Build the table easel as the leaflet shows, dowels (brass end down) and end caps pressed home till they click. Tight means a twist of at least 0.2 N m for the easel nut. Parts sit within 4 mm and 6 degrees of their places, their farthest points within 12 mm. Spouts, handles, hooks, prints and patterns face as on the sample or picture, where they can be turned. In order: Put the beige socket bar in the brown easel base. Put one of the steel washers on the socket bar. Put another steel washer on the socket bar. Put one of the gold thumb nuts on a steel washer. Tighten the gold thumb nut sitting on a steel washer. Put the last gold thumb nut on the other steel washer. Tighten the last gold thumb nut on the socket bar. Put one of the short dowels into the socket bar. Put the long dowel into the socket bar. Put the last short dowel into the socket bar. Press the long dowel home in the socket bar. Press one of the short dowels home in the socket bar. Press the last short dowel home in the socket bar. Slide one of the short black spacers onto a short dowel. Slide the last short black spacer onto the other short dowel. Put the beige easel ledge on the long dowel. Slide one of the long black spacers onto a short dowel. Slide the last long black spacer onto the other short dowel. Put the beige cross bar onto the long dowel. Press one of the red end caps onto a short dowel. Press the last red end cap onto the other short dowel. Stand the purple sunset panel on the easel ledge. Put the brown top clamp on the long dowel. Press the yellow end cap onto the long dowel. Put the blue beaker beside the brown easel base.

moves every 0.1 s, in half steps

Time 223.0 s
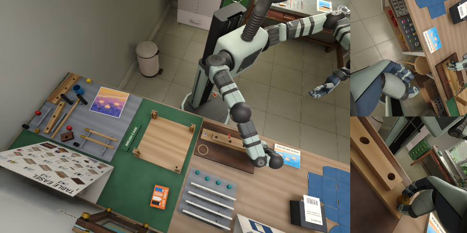C566 R622729304500600500520500598023t513520605i520555606m506555605r492534555e580663329 L691680366407529475465409524019t512477605i518445605m503445605r490444602e717640454

Rt501512497i499494498m499496498r500500499
Rt502523493i498489496m499492496r500500498
R498498504500502500500t502526490i498487495m500489495
R498498504500508500500t502525491i498487496m500489496r500500498
R498500504500514500500t502525491i498486496m500489496r500500498
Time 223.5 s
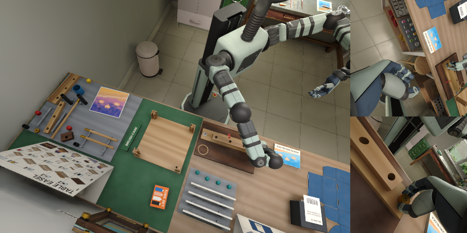C566 R622730304500600500522500597018t513523604i520553605m505554604r492534553e580663329 L691680366407529475465409524019t512477605i518445605m503445605r490444602e717640454

R498500504500518500500t502525490i498486495m499488495r500500498
R498500504500520500500t503526490r500500498
R498502504500520500500t504528488i498486494m499487494r500500498
R501500503500518500500t505528489r500500498
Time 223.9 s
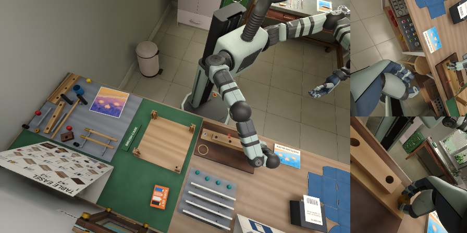C566 R622730304500600500534500594017t511523604i520552605m505554605r492534551e579660329 L691680366407529475465409524019t512477605i518445605m503445605r490444602e717640454

R501500503500518500500i497487495r500500498
R501500503498520499500
R501500503498520499500r500501498
R501500503500520500500e500478504
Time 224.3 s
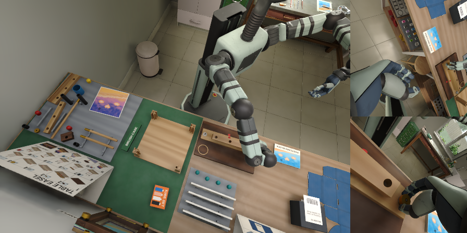C566 R622730304500600500548500588017t509523604i520551605m504555605r492535548e580656330 L691680366407529475465409524019t512477605i518445605m503445605r490444602e717640454

R501500503500520500500t509528488
R501500503500518500500
R501500503500512500500
hold
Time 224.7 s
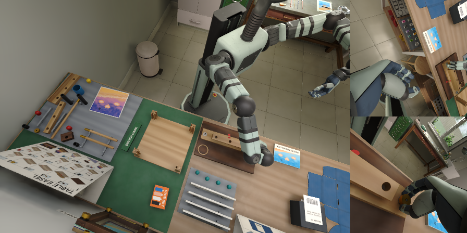C566 R622730304500600500558500582017t508524604i521551605m504555605r492535547e580652331 L691680366407529475465409524019t512477605i518445605m503445605r490444602e717640454

Rt512527489r500501499
hold
R499498502
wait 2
Rt512528488i497486494m501486494
R498498504500500500500
hold
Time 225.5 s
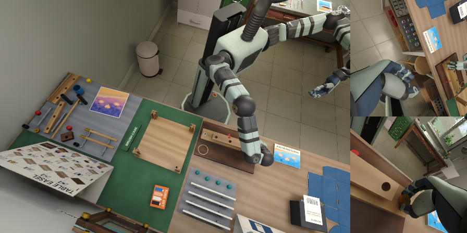C566 R622730304500600500557500582017t510524604i521551605m505555605r492536547e580652331 L691680366407529475465409524019t512477605i518445605m503445605r490444602e717640454

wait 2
Rt511527489
Rt506514496i498494498m499493497
Rt499500500i500501500m500499500
Rt500499500m500501500
Ri500501500
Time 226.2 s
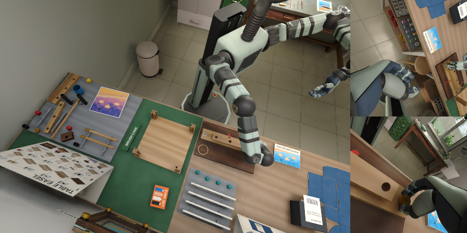C566 R622730305500600500557500582020t509522604i521552605m505557605r492536547e580652331 L691680366407529475465409524019t512477605i518445605m503445605r490444602e717640454

Rt501500500i500501500m500501500
Rt501499500i500502500
Rt501495500i500506500m500505500r500500501
Rt503493500i500510500m500508500r500499504
Rt503496500i499508500m500507500r500499505
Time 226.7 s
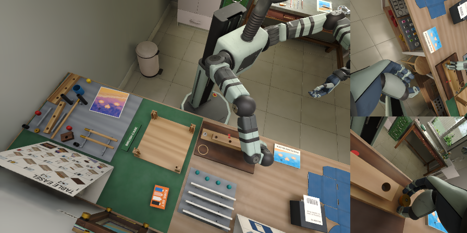C566 R622730304500600500558500582033t511516604i521560605m505563605r492536549e580652331 L691680366407529475465409524019t512477605i518445605m503445605r490444602e717640454

Ri499504500m500502500
Rt501501500m500498500r500499504
Rr500499504
R499496502
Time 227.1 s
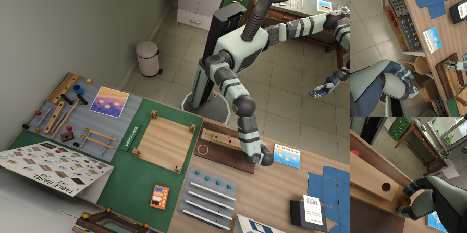C566 R622730304500600500558500582034t512516604i521562605m505562605r492534554e580652331 L691680366407529475465409524019t512477605i518445605m503445605r490444602e717640454

R499488502498502499500
R499474502
R501458503
R500444504
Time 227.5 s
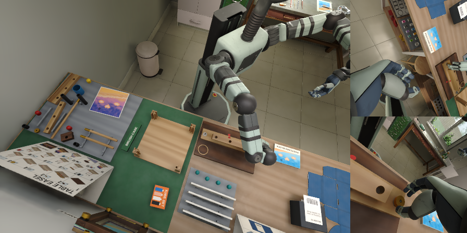C566 R622723304500600499558501581033t512516604i521562605m505562605r492534555e579648332 L691680366407529475465409524019t512477605i518445605m504445605r490444602e717640454

R498434504
R497428503
R497422503
R498430504
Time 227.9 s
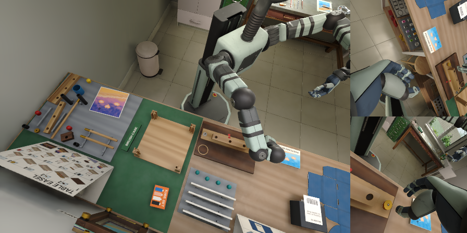C566 R622708304500600499558501581033t512516604i521562605m505562605r492534555e575642333 L691680366407529475465409524019t512477605i518445605m504445605r490444602e717640454

R498446504
R498468504
hold
hold
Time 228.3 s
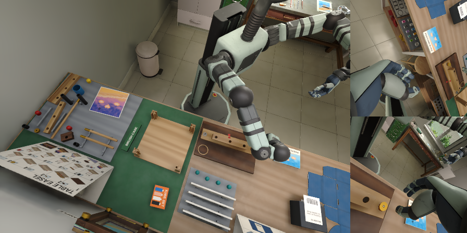C566 R622702304500600499558501581033t512516604i521562605m505562605r492534555e572639334 L691680366407529475465409524019t512477605i518445605m503445605r490444602e717640454

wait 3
R500498504
hold
hold
R499500502
